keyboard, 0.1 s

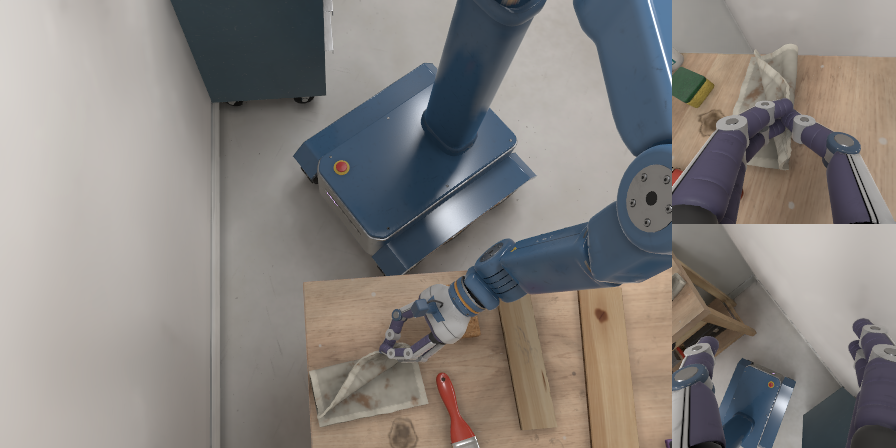R -316 597 603, -19 81 -55, -86 14 50, 126, tips 0 -75 146, 12 74 147, -12 74 147. L 92 902 93, -67 63 -40, -29 27 92, 0, tips 0 6 146, 12 0 146, -12 -5 148. Camera 1721, 0 95 32, 100 0 0

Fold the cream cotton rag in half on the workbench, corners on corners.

L> d1 r1 s1
